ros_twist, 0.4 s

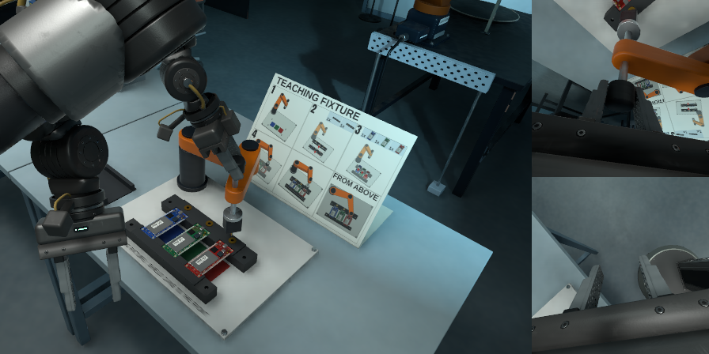R 307 -164 219, -3 -50 -87, -100 6 0, 50. L 598 34 245, 45 -23 -86, 46 89 0, 34. Base. Camera 338 -586 758, 36 70 -62, 92 -39 10

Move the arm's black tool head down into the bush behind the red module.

right_twist: {linear: {x: 0.000, y: 0.000, z: 0.000}, angular: {x: 0.00, y: 0.00, z: 0.00}}
right_gripper: {position: 0.050}
left_twist: {linear: {x: 0.008, y: 0.003, z: -0.042}, angular: {x: 0.00, y: 0.00, z: 0.00}}
left_gripper: {position: 0.020}
cmd_vel: {linear: {x: 0.000, y: 0.000}, angular: {z: 0.000}}
